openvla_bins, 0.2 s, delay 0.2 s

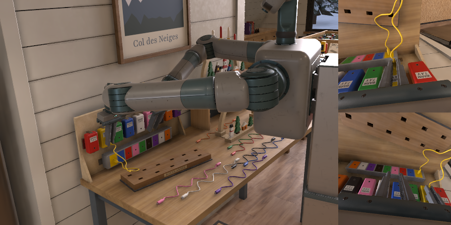R -79 71 1618, -33 73 61, -67 27 -69, 26. L -273 136 1579, -14 87 47, -66 27 -70, 11. Base. Camera 784, -5 -94 -32

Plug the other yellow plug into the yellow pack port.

128 128 128 128 128 128 53 128 128 128 128 128 128 53 128 128 128
